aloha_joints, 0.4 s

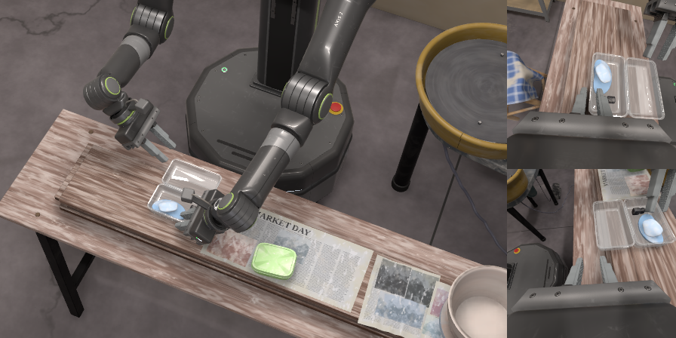R joints 20 3 88 49 -98 -74, 506 -77 79, 0 71 -71, 100 0 0, 31. L joints 55 3 31 48 -83 -85, 660 43 84, -6 -64 -76, -100 0 8, 17. Torso joints 580. Camera 1411 479 1679, -50 -18 -85, -39 92 3
[0.952, 0.059, 0.536, 0.845, -1.452, -1.485, 0.16, 0.342, 0.052, 1.541, 0.857, -1.716, -1.300, 0.28, 0.580]

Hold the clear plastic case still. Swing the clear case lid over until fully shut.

[0.949, 0.059, 0.541, 0.843, -1.452, -1.482, 0.16, 0.330, 0.011, 1.462, 0.808, -1.656, -1.364, 0.28, 0.580]
